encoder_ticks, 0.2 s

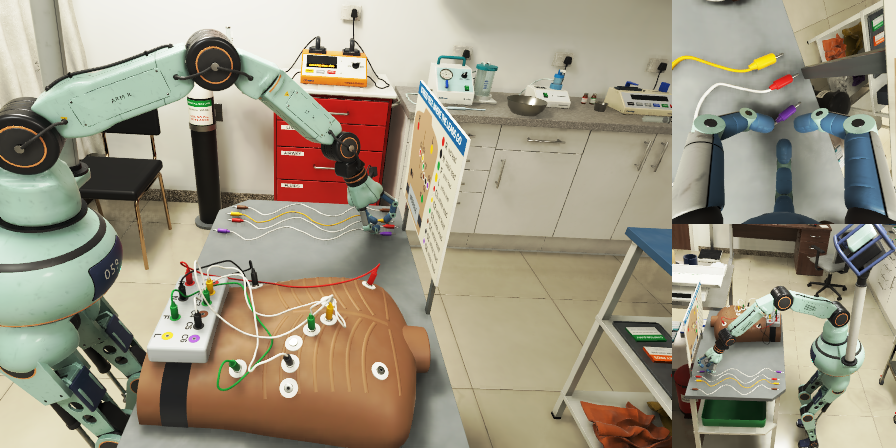R joints -18 57 69 -21 21 89, 712 203 33, 49 4 -87, 52 -81 25, 25, tips 0 -20 133, 18 10 133, -17 10 132. Torso joints 303. Base. Camera 538 -828 631, 5 86 -50, 100 -2 6
1848,2694,2832,1806,2289,3059,25,0,-20,133,18,10,133,-17,10,132,303,0,0,2048

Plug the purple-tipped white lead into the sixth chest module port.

1849,2697,2830,1805,2285,3061,25,0,-21,133,18,10,133,-18,10,132,303,0,0,2048
